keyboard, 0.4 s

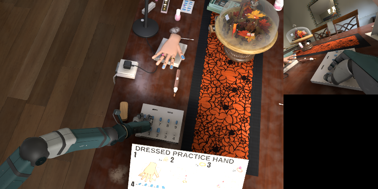R 53 1583 1011, 19 48 86, 97 3 -23, 7, tips 15 31 125, 16 63 125, 7 44 74. Base. Camera 1615, 2 81 58, 100 -2 0

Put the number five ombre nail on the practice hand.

> f6 w1
